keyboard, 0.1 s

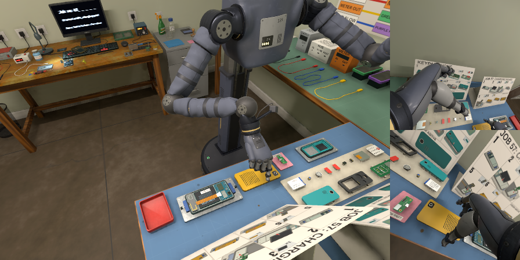R 196 615 446, 0 100 0, 36 0 -93, 71, tips 15 -12 123, 16 103 125, 6 44 78, -10 40 66, -21 39 60. L 565 282 453, -74 55 -38, -49 -5 87, 96, tips 15 12 123, 21 -106 124, 4 -106 125, -13 -107 122, -28 -104 102. Base. Camera 680, -4 69 72, 100 5 0

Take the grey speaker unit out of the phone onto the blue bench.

-
